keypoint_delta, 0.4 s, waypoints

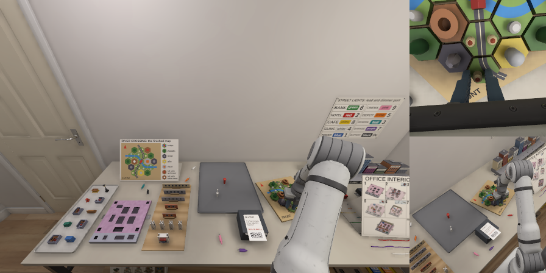R 488 734 477, 0 100 0, 95 0 -30, 22. Base. Camera 770, 0 50 87, 100 0 0

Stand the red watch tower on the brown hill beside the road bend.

R497470502489501504511501497 B500500500
